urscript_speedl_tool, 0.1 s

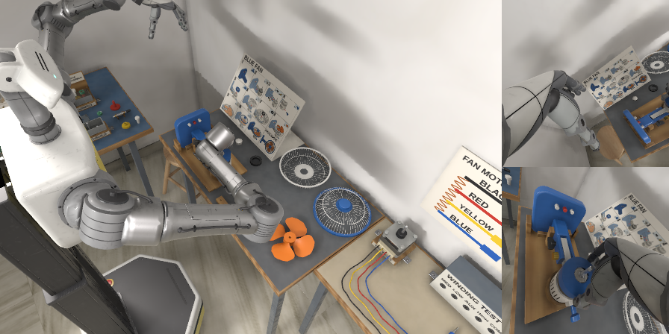R -100 1029 911, -2 100 -1, 8 2 100, 52, tips 11 5 134, 17 97 136, 7 48 67, -11 46 60. L -282 645 1141, 0 100 0, -83 0 -56, 104, tips 9 10 133, 25 -112 135, 7 -113 135, -11 -113 131. Base. Camera 1959, 1 77 63, 100 -1 0

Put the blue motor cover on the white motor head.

speedl(in_tool([-0.002, 0.001, 0.047, 0.00, 0.00, 0.00]), a=5) # right
rq_move(165) # right
set_thumb([0.000, 0.000, 0.000]) # right
set_index([0.000, 0.000, 0.000]) # right
set_middle([0.000, 0.000, 0.000]) # right
set_ring([0.000, 0.000, 0.000]) # right
speedl(in_tool([0.000, 0.000, 0.000, 0.00, 0.00, 0.00]), a=5) # left
rq_move(0) # left
set_thumb([0.000, 0.000, 0.000]) # left
set_index([0.000, 0.000, 0.000]) # left
set_middle([0.000, 0.000, 0.000]) # left
set_ring([0.000, 0.000, 0.000]) # left
set_base([0.000, 0.000, 0.00])
